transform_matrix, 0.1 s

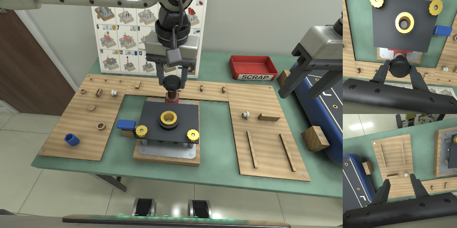R 338 -259 200, 0 0 -100, 0 100 0, 50. L 422 9 143, 0 0 -100, 18 98 0, 49. Base. Head 2 55. Camera 112 2 431, 57 2 -82, 3 -100 0
right matrix: -1.000 -0.001 0.001 0.338 -0.001 1.000 0.000 -0.259 -0.001 0.000 -1.000 0.200; gripper: 0.050
left matrix: -0.983 0.182 0.003 0.422 0.182 0.983 0.004 0.009 -0.002 0.004 -1.000 0.143; gripper: 0.049
base: 0.000 0.000 0.000
head: 0.028 0.960

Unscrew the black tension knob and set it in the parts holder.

right matrix: -1.000 -0.001 0.000 0.338 -0.001 1.000 0.000 -0.259 0.000 0.000 -1.000 0.200
left matrix: -0.951 -0.309 -0.005 0.424 -0.309 0.951 -0.006 0.009 0.007 -0.004 -1.000 0.143; gripper: 0.040
head: 0.030 0.958
